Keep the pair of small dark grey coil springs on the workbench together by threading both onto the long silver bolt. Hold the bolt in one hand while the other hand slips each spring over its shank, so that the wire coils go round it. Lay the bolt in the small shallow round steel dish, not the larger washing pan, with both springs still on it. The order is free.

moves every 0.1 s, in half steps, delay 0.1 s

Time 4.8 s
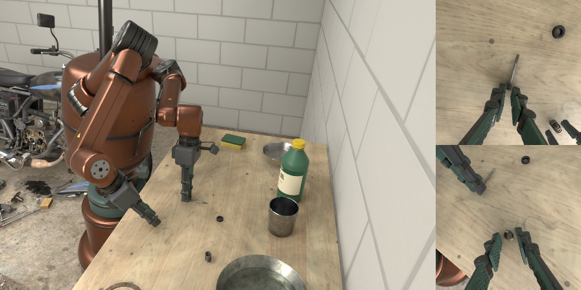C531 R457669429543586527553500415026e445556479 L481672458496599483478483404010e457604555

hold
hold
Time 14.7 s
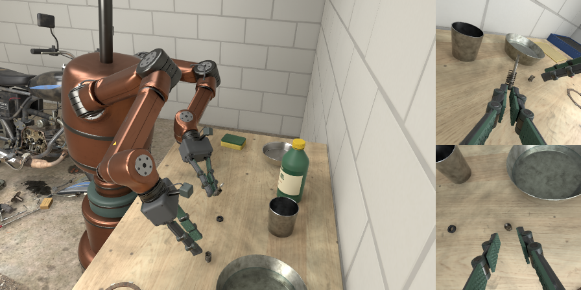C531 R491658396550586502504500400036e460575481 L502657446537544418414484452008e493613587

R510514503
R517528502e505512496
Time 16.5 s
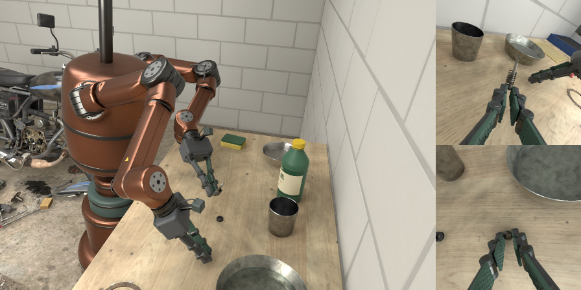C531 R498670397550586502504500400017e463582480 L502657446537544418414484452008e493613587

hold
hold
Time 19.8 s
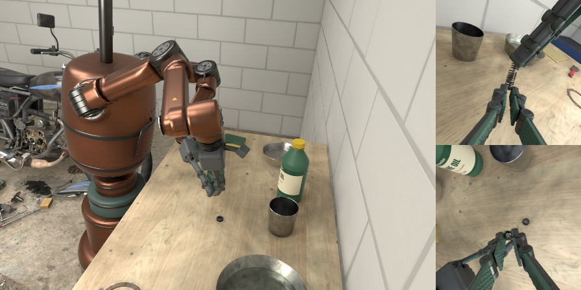C531 R507641436516593533497534406016e466573498 L502657446537544418414484452008e493613587

hold
hold
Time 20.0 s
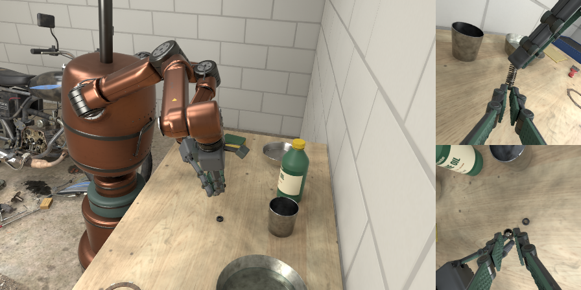C531 R507642436516593533497534406026e466573498 L502657446537544418414484452008e493613587

hold
hold
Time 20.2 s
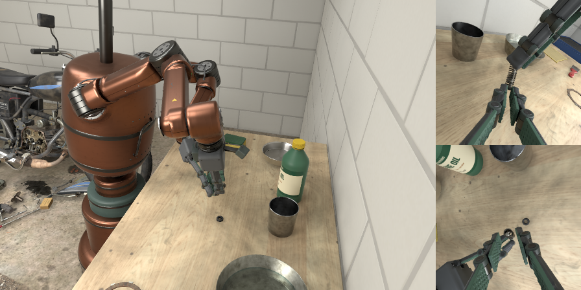C531 R507642436516593533497534406031e466573498 L502657446537544418414484452008e493613587

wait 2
R498488497
R494474492
R488446481
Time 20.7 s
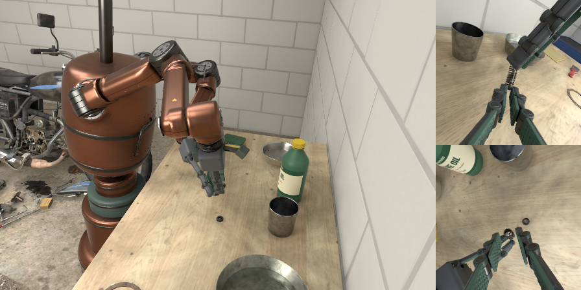C531 R507642436516593533497534406031e466573498 L502657446537544418414484452008e493613587

R480424470e472470466 L500498503
R464410452e460464450 L506496511503500500500
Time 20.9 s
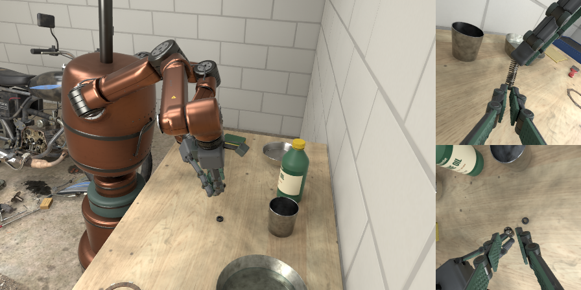C531 R507639435516593533497534406031e465572497 L502657446537544418414484452008e493613587

R443414438e446456436 L514494522507498502500
R429426431e437454430 L531490544512496506500
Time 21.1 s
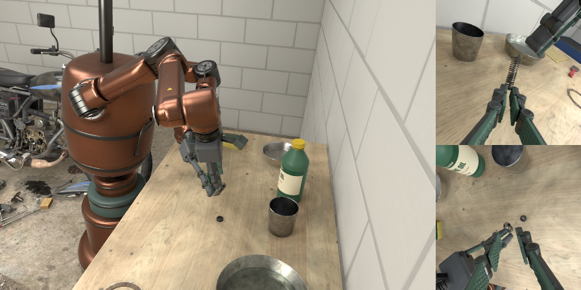C531 R504631432516593533497534406031e462569494 L502657447537544418414484452008e493613587

R428440432e439462433 L548488566517492509500
R442458446 L562486588523490513500
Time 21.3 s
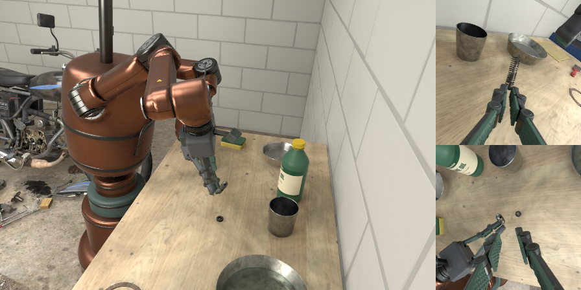C531 R499625426516593533497534406031e457566488 L504656449537547420415484451008e494610589

R459472463 L573484603527488515500
R478484481 L578484609528488517500e506400564
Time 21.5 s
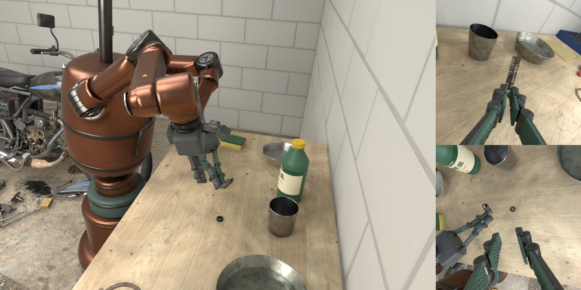C531 R493620421516593533497534406031e453563483 L508655456538552424416484448008e496604593

R490492493 L579486611529488518500e496398561
L578488612529488518500
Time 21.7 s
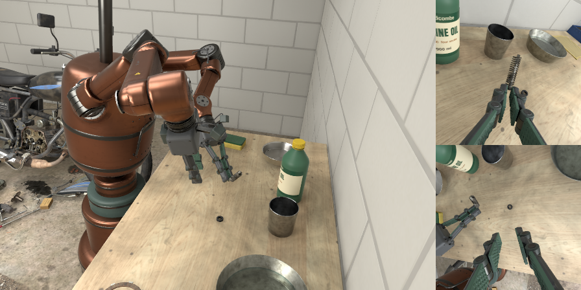C531 R491619419516593534497534406031e451563481 L515654465538560429419484444008e497596599

L578490612531488517500
L579492613531486517500
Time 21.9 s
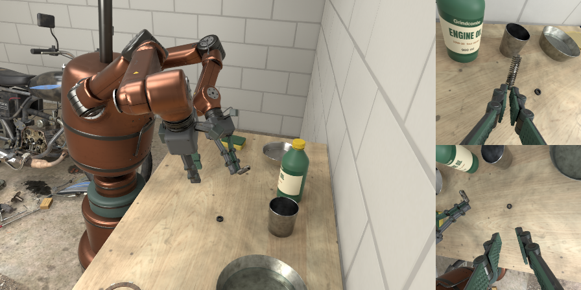C531 R491619418516593533497534406031e451563481 L521653474537567435421485440008e497588604

L579494613531486517500
L579496613531486517500e499472538
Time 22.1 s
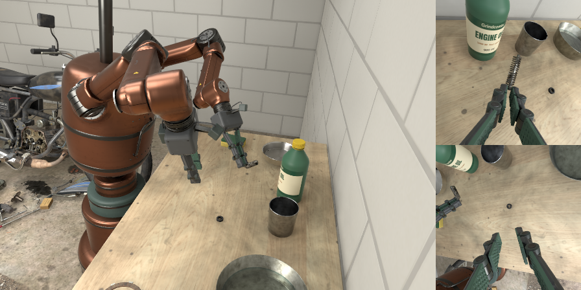C531 R491619418516593533497534406031e451563481 L528652483535574442424486436008e496583608

L578500612531488517500e503486533
L578502612531488517500e503492528
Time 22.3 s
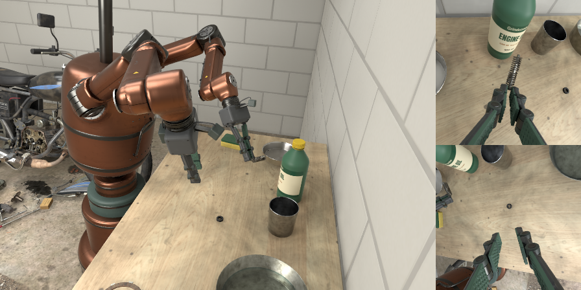C531 R491619418516593533497534406031e451563481 L535652492534580450428488432008e496581612

L578504612531488517500e507504522
L578506612531486517500e508512514
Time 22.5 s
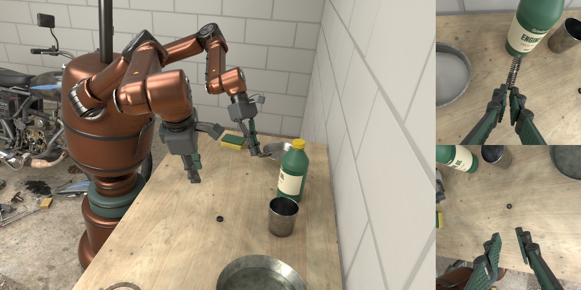C531 R491619418516593533497534406031e451563481 L541652501531585458430490429008e497580615

L578508612528486517500e510516507
L573512605527488515500e508516501
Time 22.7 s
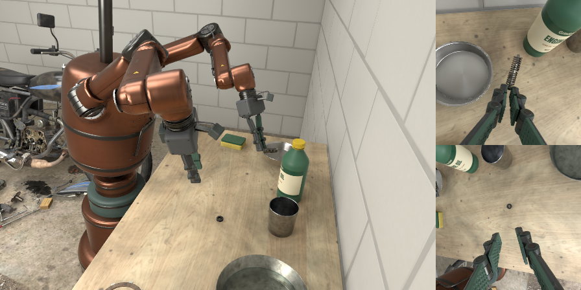C531 R491619418516593533497534406031e451563481 L548653511528590466433493426008e497581616

L567512595524490515500
L550508572520492510500
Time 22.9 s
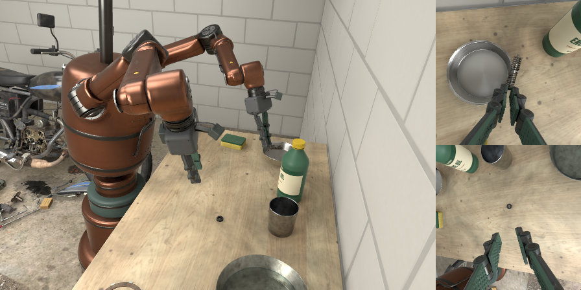C531 R491619418516593533497534406031e451563481 L554654520525593474436495423008e498582617

L533506550515494506500
L518504527
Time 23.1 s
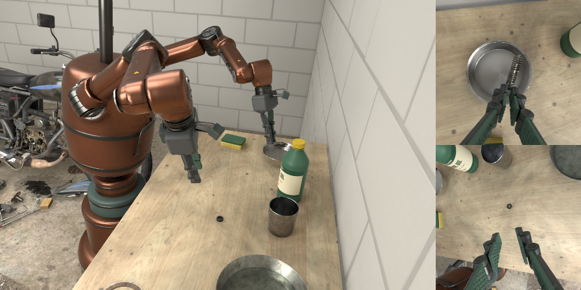C531 R491619418516593533497534406031e451563481 L559654527521596480438498421008e499584617

L507500512
hold
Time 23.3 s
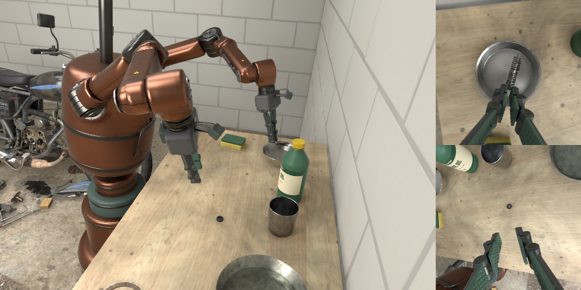C531 R491619418516593533497534406031e451563481 L561655530520597484439499421008e499585616

hold
hold
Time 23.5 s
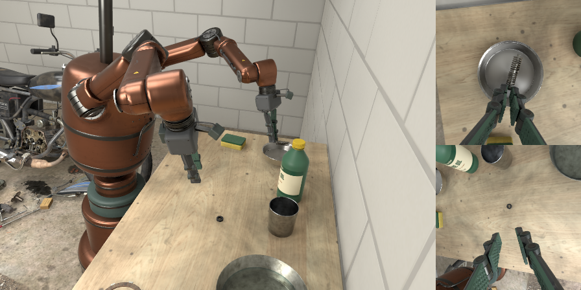C531 R491619418516593533497534406031e451563481 L561655530521597484439500420008e499585616

L500508500502500503500
L503520500506500508500
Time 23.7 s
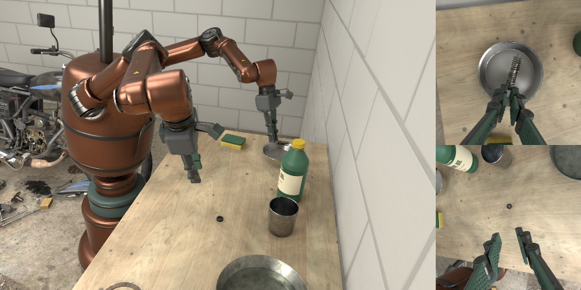C531 R491619418516593533497534406031e451563481 L561655530521597484439500420008e499585616

L502540499511500514500
L503554498515500519500
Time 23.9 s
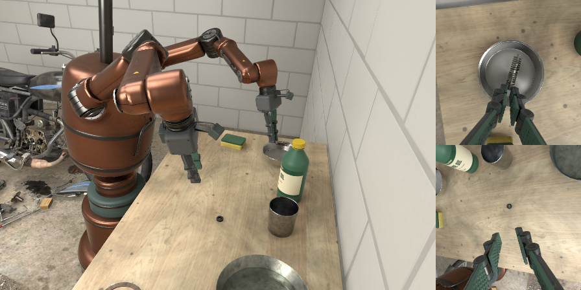C531 R491619418516593533497534406031e451563481 L561656530519597485439500420008e499586614

L502554496515500519500
L502546499512500516500
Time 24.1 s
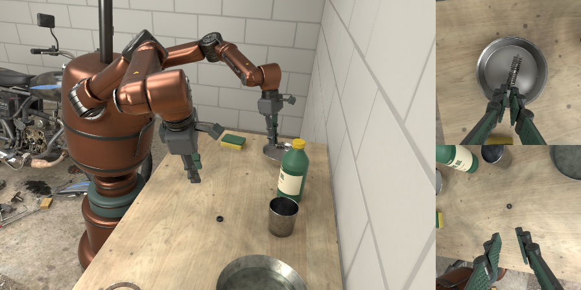C531 R491619418516593533497534406031e451563481 L562660530514598489439500420008e499590609

L500536500511500512500
L500526500509500508500
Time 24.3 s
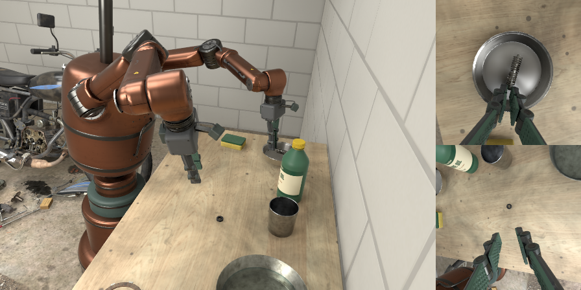C531 R491619418516593533497534406031e451563481 L562665530508599493439500420008e498595603

L500516500
L500508500
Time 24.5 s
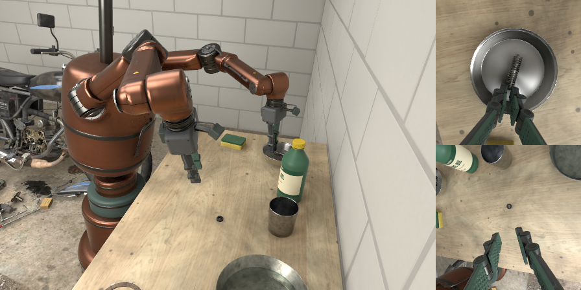C531 R491619418516593533497534406031e451563481 L562667530505600496439500420008e497599598

hold
hold
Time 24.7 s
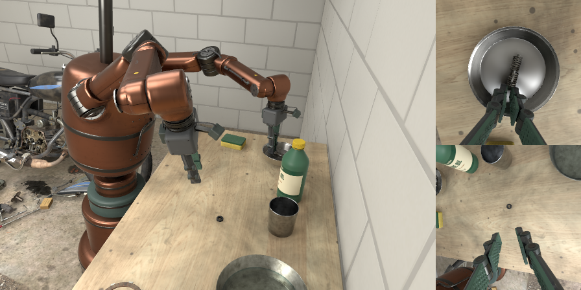C531 R491619418516593533497534406031e451563481 L562668529504600497439500420008e497600596

hold
hold
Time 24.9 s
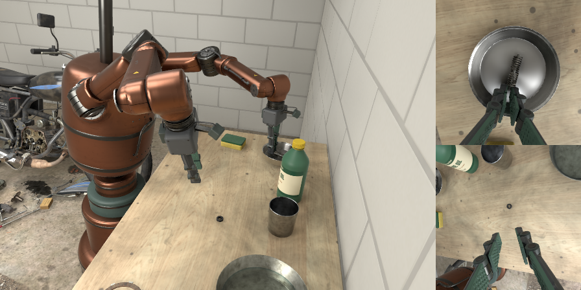C531 R491619418516593533497534406031e451563481 L562668530505600497439500420008e497600596

L498498501498500501516
L498498501
hold
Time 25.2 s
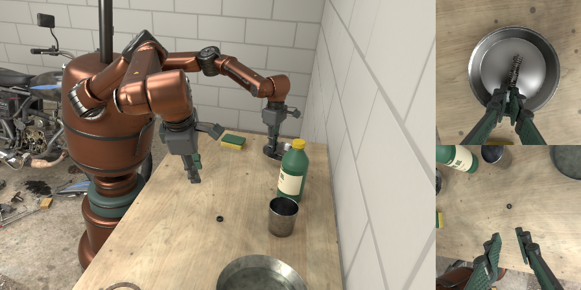C531 R491619418516593533497534406031e451563481 L562668530505600497439500420008e497600596

hold
hold
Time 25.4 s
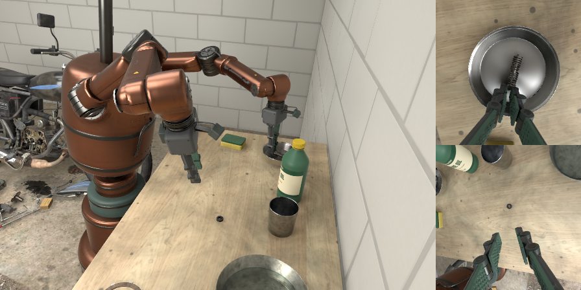C531 R491619418516593533497534406031e451563481 L562668530504600496439500420008e497600597

hold
hold
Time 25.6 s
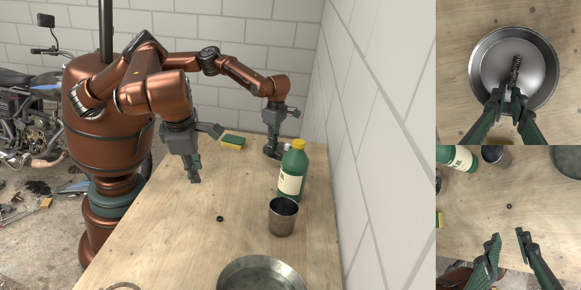C531 R491619418516593533497534406031e451563481 L562668530504600496439500420017e497600597

hold
L500494500
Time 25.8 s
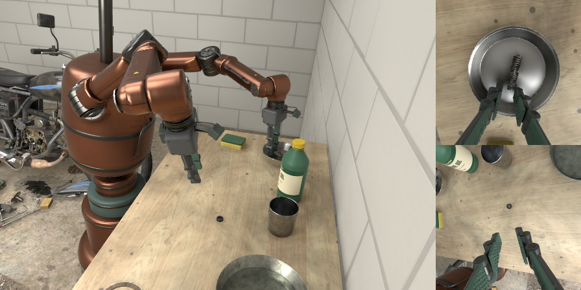C531 R491619418516593533497534406031e451563481 L562668530504600496439500420024e497600597

L500484500
L498462501
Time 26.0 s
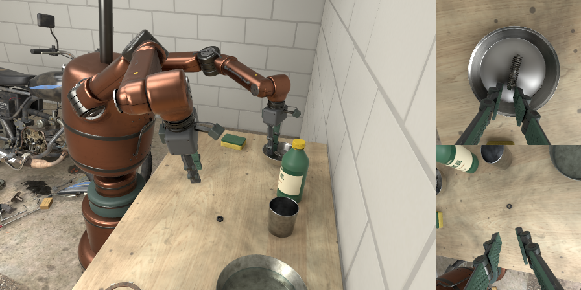C531 R491619418516593533497534406031e451563481 L562668530504600496439500420024e497600597

L494436502e488466491
L484410505500500500526e487446503
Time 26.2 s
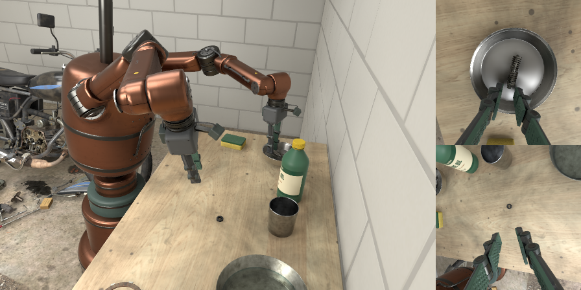C531 R491619418516593533497534406031e451563481 L562665530504600496439500420024e497600596

L469394509e489430521
L455390514e493420540
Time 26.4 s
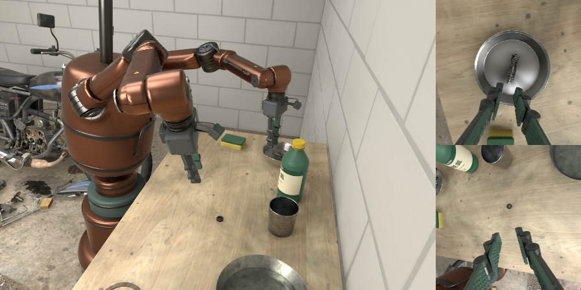C531 R491619418516593533497534406031e451563481 L561657530504600496439500420026e495596596

L448400517
L453418518
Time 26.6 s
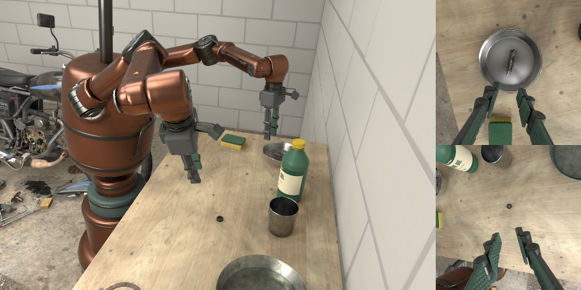C531 R491619418516593533497534406031e451563481 L557648531504600496439500420041e495589599

L464440512
L478464507
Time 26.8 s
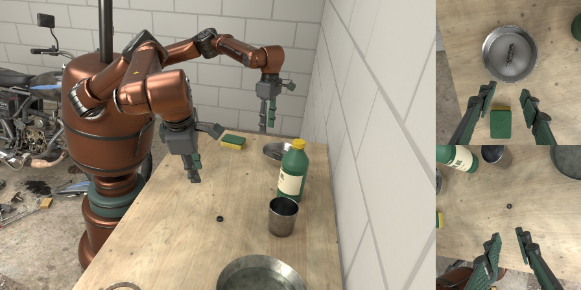C531 R491619418516593533497534406031e451563481 L553641532505600496439500420050e494583604

L490482503
L494494502
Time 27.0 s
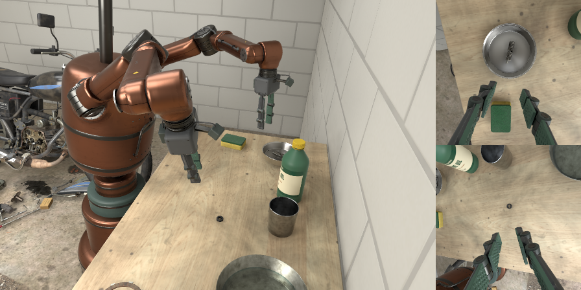C531 R491619418516593533497534406031e451563481 L552639533505600496439500420050e494580606

hold
hold
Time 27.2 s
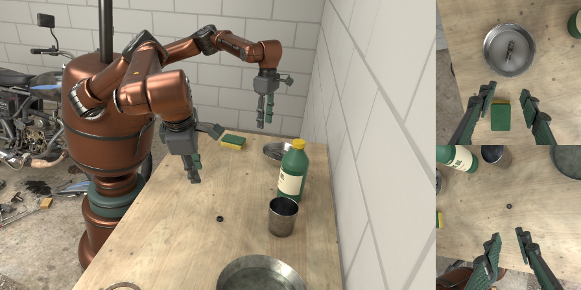C531 R491619418516593533497534406031e451563481 L551638533504600496439500420050e494580606

hold
hold
